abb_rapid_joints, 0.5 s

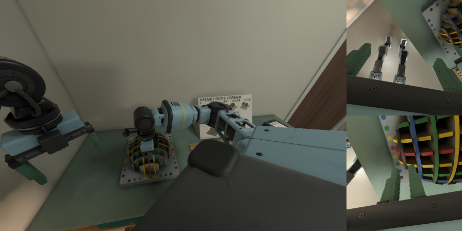R joints 82 53 -70 116 78 -97 9, 420 -252 169, -1 -1 -100, 77 -64 0, 16. L joints 115 6 -78 86 -81 104 -98, 431 -31 358, 0 0 -100, 0 -100 0, 110. Torso joints 483. Base. Head -49 34. Camera 116 -66 624, 54 -62 -56, -75 -66 0
T_ROB_R: MoveAbsJ [82.4,52.8,-70.0,115.6,78.2,-97.4,9.2], vmax, fine, tool0;
T_ROB_R: g_MoveTo 16.1;
T_ROB_L: MoveAbsJ [115.3,6.3,-77.6,86.1,-81.0,103.9,-98.0], vmax, fine, tool0;
T_ROB_L: g_MoveTo 110.0;
Set_torso [483.4];
Set_base [0.0,0.0,0.0];
Set_head [-48.7,34.4];

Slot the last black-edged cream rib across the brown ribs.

T_ROB_R: MoveAbsJ [78.4,72.2,-68.3,127.1,81.3,-91.6,11.1], vmax, fine, tool0;
Set_base [-0.2,0.0,0.0];
